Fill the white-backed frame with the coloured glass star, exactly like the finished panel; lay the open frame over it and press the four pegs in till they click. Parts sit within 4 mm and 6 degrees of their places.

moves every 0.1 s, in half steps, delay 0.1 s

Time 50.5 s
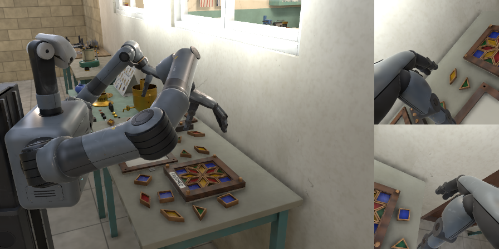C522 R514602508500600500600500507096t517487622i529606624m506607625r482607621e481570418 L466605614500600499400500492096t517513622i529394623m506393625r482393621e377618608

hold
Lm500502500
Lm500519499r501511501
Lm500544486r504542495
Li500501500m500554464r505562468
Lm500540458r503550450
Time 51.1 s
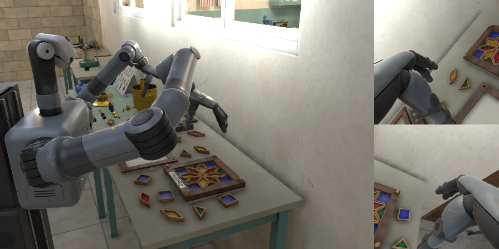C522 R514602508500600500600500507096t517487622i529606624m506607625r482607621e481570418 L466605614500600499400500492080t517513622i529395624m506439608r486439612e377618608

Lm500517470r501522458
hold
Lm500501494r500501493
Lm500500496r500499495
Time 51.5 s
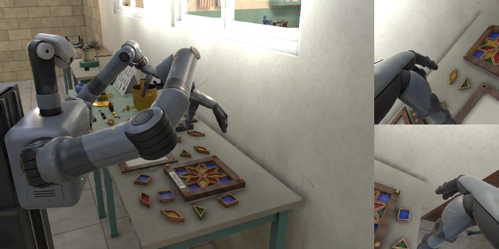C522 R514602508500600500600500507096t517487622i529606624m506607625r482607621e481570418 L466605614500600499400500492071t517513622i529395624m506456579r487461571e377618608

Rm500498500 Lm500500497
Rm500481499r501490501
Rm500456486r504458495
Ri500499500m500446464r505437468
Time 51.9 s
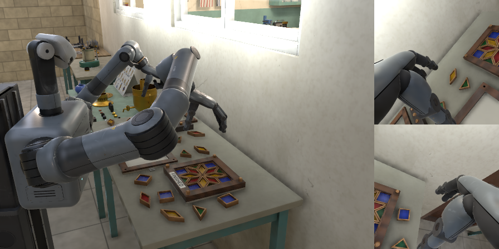C522 R514602508500600500600500507091t517487622i529606624m506583622r484589622e481570418 L466605614500600499400500492071t517513622i529395623m506456575r487459567e377618608

Rm500460458r503450449
Rm500483470r501479455
hold
Rm500499494r500500493
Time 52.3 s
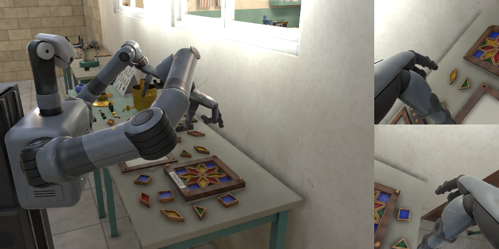C522 R514602508500600500600500507071t517487622i529605624m506544579r487540569e481570418 L466605614500600499400500492071t517513622i529395623m506456575r487459567e377618608

Rm500500496
R500496500m500500497r500500499 L500496500
R500484500e500484500 L500484500e500484500
R500468500e500468500 L500468500e499468499
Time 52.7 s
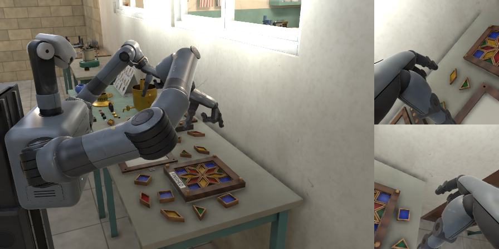C522 R514602508500600500600500507071t517487622i529605624m506544575r487540567e481570418 L466604614500600499400500492071t517513622i529395623m506456575r487459567e377618608

R499456499e500456500 L499454499e500456500
R499448499e499454501 L499448499e504452502
R499448499e499454501 L500448500e504454502
R500454500e500456500 L500454500e501456501
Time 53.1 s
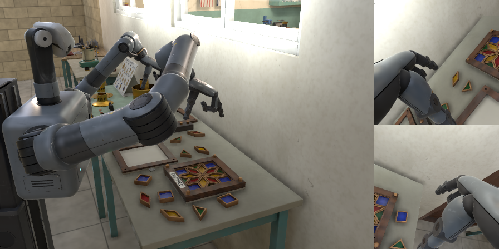C522 R514590508500600500600500507071t517487622i529605624m506544575r487540567e481559419 L466593614500600499400500492071t517513622i529395623m506456575r487459567e378607609

R500458500e500458500 L500458500e499458499
R500458500e500458500 L500458500e499458499
R500458500e500458500 L500458500e499458499
R500458500e500456500 L500458500e499456499
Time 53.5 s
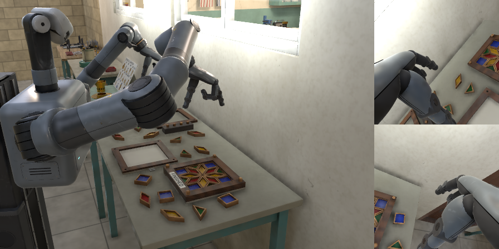C522 R514582508500600500600500507071t517487622i529605624m506544575r487540567e481552419 L466584614500600499400500492071t517513622i529395623m506456575r487459567e378600609

R500462500e500456500 L500462500e496458498
R500470500e500464497 L499470499e495466497
Re501480499 L499486499e496482498
L500496500
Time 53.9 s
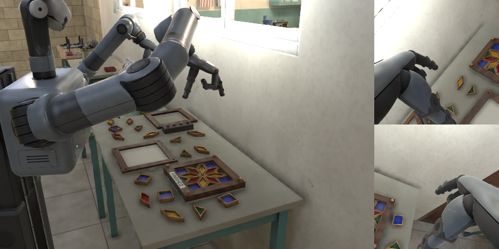C522 R514575508500600500600500507071t517487622i529605624m506544575r487540567e481542418 L466577614500600499400500492071t517513622i529395623m506456575r487459567e377591608

hold
R500498500
hold
hold
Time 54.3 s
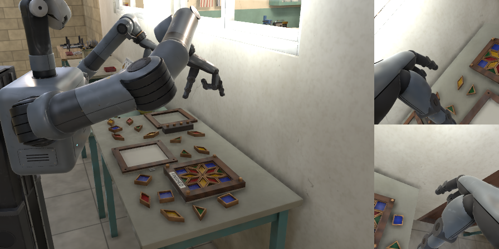C522 R514575508500600500600500507071t517487622i529605624m506544575r487540567e481542418 L466577614500600499400500492071t517513622i529395623m506456575r487459567e377591608

B499500496
B496500488
B492500476
R499498496 L500498497 B489500465
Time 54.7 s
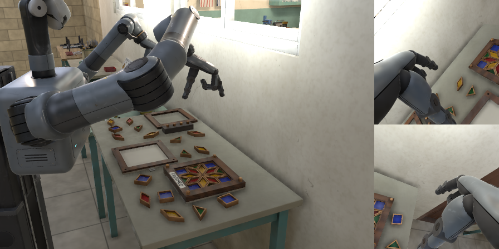C522 R513575506500600500600500505071t517487622i529605624m506544575r487540567e480542417 L468577613500600499400500494071t517513622i529395623m506456575r487459567e377591608

B486501455
B483501447
L500498497 B481501440
B479501434
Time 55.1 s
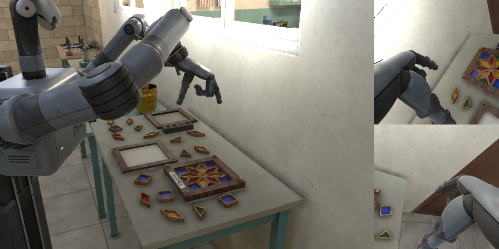C522 R509575487500600500600500491071t517487622i529605624m506544575r487540567e465542406 L478577600500600499400500508071t517513622i529395623m506456575r487459567e387590609

L499500499 B477502427
R499498499 B475502422
B475502421
L499498499 B474502420
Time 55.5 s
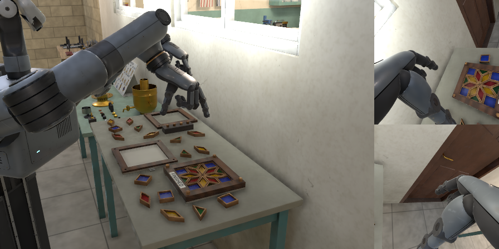C522 R496575461500600500595500469071t517487622i529605624m506544575r487540567e436542391 L491577577500600499405500530071t517513622i529395623m506456575r487459567e404590606

B474502420
B474502420
R499500501 B475502423
B476502427
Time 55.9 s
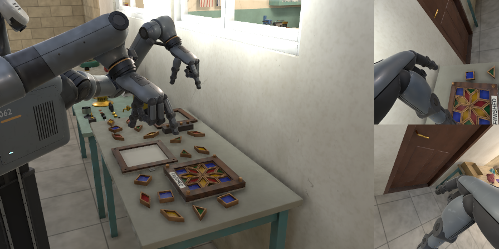C522 R476575436500600500585500448071t517487622i529605624m506544575r487540567e402542383 L499577550500600499414500552071t517513622i529395623m506456575r487459567e421590599

B478502432
B480502439
B483501447
R503500503 B485501456
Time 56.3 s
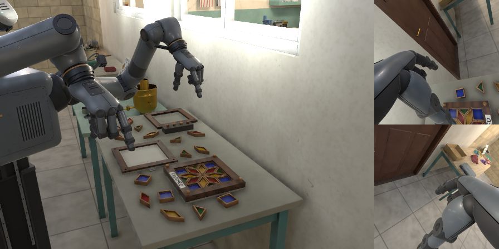C522 R455575419500600500573500432071t517487622i529605624m506544575r487540567e370542382 L501577527500600500426500568071t517513622i529395623m506456575r487459567e435590590

L501500504 B488501464
B492501473
R503500500 B495501484
L503502500
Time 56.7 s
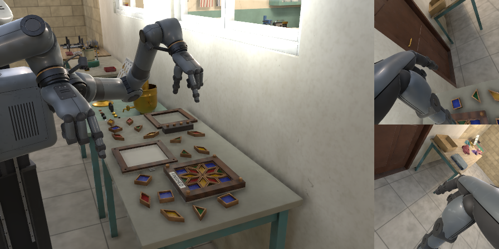C522 R444574414500600500566500425071t517487622i529605624m506544575r487540567e354542385 L499577516500600500433500575071t517513622i529395623m506456575r487459567e441590584

B492501498
B480501500
B466501500
B455500504
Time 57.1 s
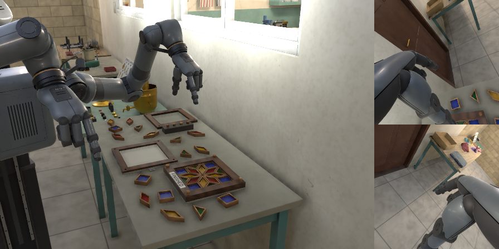C522 R441576415499600501565501424071t517487622i529605624m506544575r487540567e349542388 L498578517499600500435499576071t517513622i529395623m506456575r487459567e439591585

R488492513 B447500505
B440500504
B437500502
B437500502
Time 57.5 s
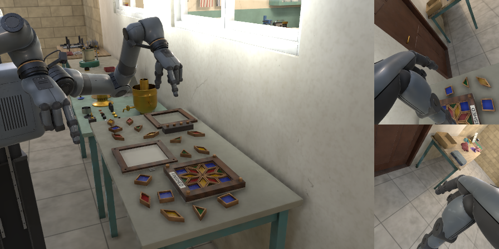C522 R424575435500600500565500424071t517487622i529605624m506544575r487540567e335542405 L481577537500600500434500575071t517513622i529395623m506456575r487459567e425590602

B441500502
B447500501
B456500501
B467500501
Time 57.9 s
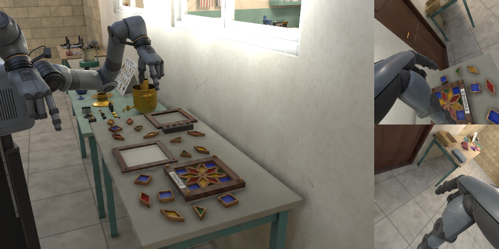C522 R406574455500600500565500424071t517487622i529605624m506544575r487540567e315542428 L462577557500600499434501575071t517513622i529395623m506456575r487459567e405591624

B481500502
B493500503
B500500506
B501500511
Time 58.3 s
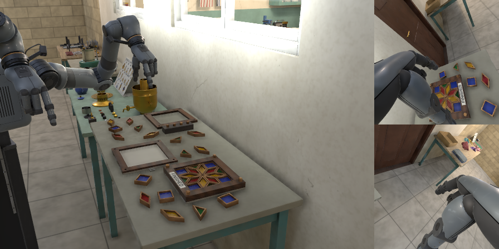C522 R403574460500600500566500425071t517487622i529605624m506544575r487540567e313542431 L459577562500600499434500575071t517513622i529395623m506456575r487459567e401591629

L500500500 B500500519
B500500529
B500500538
R501498504 L500500506 B499500545
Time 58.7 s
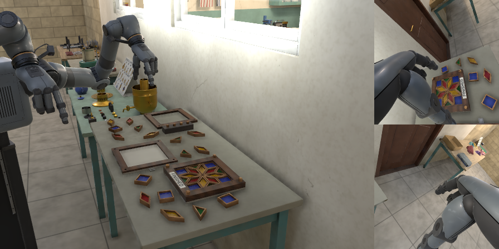C522 R409575465500600500571500429071t517487622i529605624m506544575r487540567e319542431 L458577571500600500429500570071t517513622i529395623m506456575r487459567e397591634

B499500552
B500500558
R499500501 B500500564
B500500569
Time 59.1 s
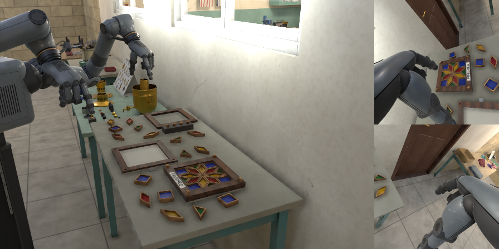C522 R423575485500600500582500443071t517487622i529605624m506544575r487540567e341542436 L451577598500600500417500556071t517513622i529395623m506456575r487459567e378591649

B500500575
R500500503 L497500503 B500500579
L499500501 B500500581
B499500583
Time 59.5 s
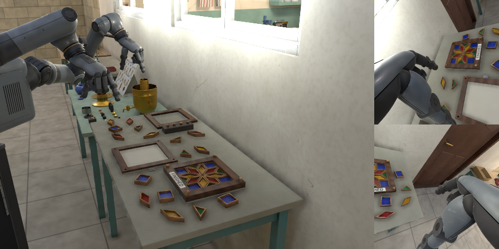C522 R434575513500600500593500464071t517487622i529605624m506544575r487540567e366542446 L435577630500600499407500536071t517513622i529395623m506456575r487459567e352591662

B499500585
B500500585
B500500584
L500500500 B500500583
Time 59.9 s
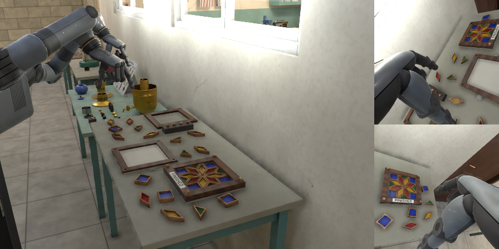C522 R438575545500600500599500488071t517487622i529605624m506544575r487540567e389542463 L411577658500600499401500511071t517513622i529395623m506456575r487459567e322591669

B499500582
B500500578
B500500575
B500500570
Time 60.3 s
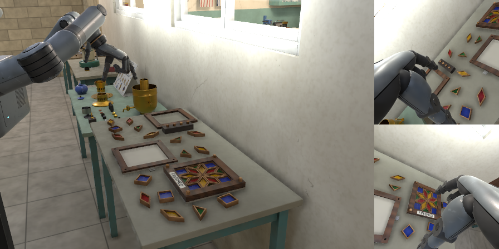C522 R435575572500600500600500509071t517487622i529605624m506544575r487540567e402542479 L385577677500600499400500491071t517513622i529395623m506456575r487459567e300591669

B499500564
B499500557
L500498497 B500500551
R500498497 B500500546
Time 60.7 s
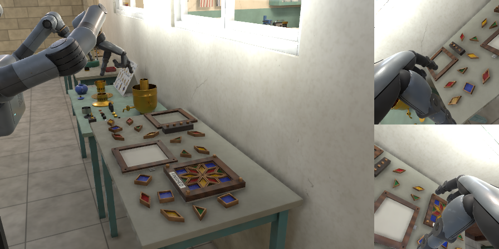C522 R427575597500600500596500529071t517487622i529605624m506544575r487540567e415542502 L357577689500600499404500470071t517513622i529395623m506456575r487459567e271591664

B500500538
R503500497 L504500499 B500500530
B500500521
B500500513
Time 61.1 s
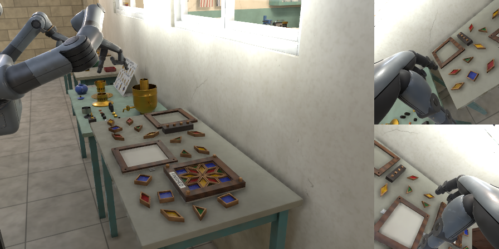C522 R422574607500600500593500537071t517487622i529605624m506544575r487540567e418542511 L344577693500600499407500462071t517513622i529395623m506456575r487459567e262591660

R502500496 L503498497
hold
L501500499
hold
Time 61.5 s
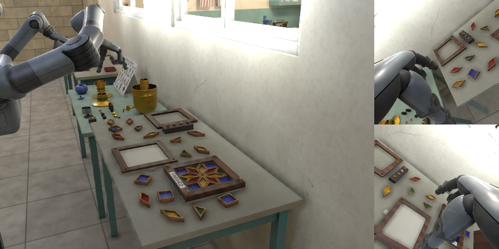C522 R422575608500600500592500539071t517487622i529605624m506544575r487540567e419542513 L342577693500600499408500461071t517513622i529395623m506456575r487459567e259591659

hold
hold
hold
R494504502502500506500
R484510506508500512500
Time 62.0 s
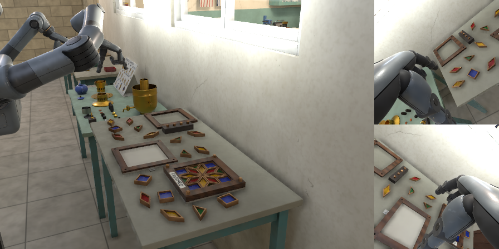C522 R421575608498600500592502539071t517487622i529605624m506544575r487540567e419543513 L342577693500600499408500461071t517513622i529395623m506456575r487459567e259591659

R472516511512500519500
R461520516515500529500e507522496
R448520520519500539500e507524493
R436518522524502548500e511536488
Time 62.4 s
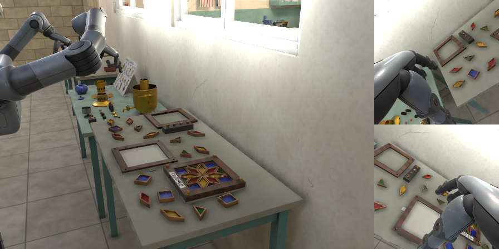C522 R412579612478597511591516539071t517487622i529605624m506544575r487540567e421547512 L342577693500600499408500461071t517513622i529395623m506456575r487459567e259591659

R426510523528506558500e512546487
R419498524529510568500e511546485
R418482522529514578500e509552484
R422464521529518590500e510564481
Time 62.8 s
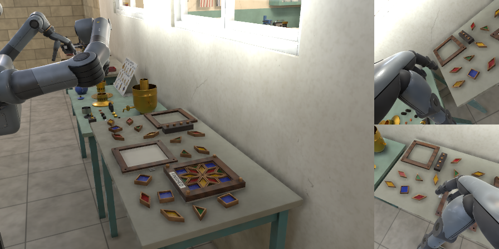C522 R394578618438572532577549540071t517487622i529605624m506544575r487540567e423557509 L342577693500600499408500461071t517513622i529395623m506456575r487459567e260591659

R432444517528522601500e507572478
R450424513523528610500e503574470
R476408506519532620500e499580469
R513396499514534630500e493586466
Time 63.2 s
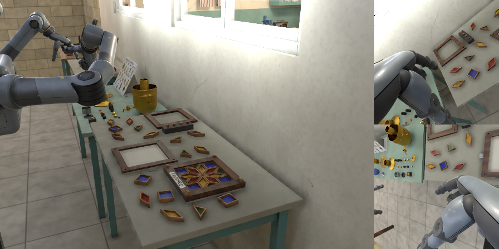C522 R382563622416513552538583540071t517487622i529605624m506544575r487540567e424568505 L342577693500600499408500461071t517513622i529395623m506456575r487459567e259591659

R550394493510534638500e488588465
R590406487504532643500e484584466
R624424480501530649500e477590465
R657452472502528656500e466598468
